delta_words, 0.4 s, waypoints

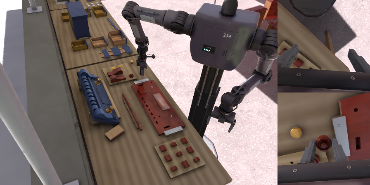R 35 1066 1379, 0 100 1, 22 1 -97, 34. L 464 982 782, 0 100 0, 89 0 -46, 110. Base. Camera 1137, 1 68 73, 100 -1 0

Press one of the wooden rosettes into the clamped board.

R right 73 down 10 near 61 cw 6 close 34 L right 0 B500500500
